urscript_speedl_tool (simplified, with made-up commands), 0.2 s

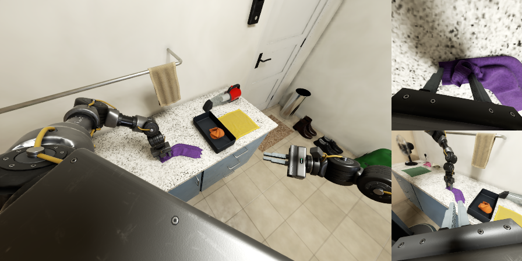R 286 480 241, -85 34 40, 31 -29 91, 7. L -203 775 389, 3 100 1, 91 -3 41, 60. Base. Head 25 52. Camera 1044, 0 79 62, 100 0 0

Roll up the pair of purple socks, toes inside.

right: speedl(in_tool([0.000, 0.000, 0.000, 0.00, 0.00, 0.00]), a=5)
right: rq_move(235)
left: speedl(in_tool([-0.002, 0.011, 0.002, 0.01, 0.01, 0.00]), a=5)
left: rq_move(122)
set_base([0.000, 0.000, 0.00])
set_head([0.00, 0.00])
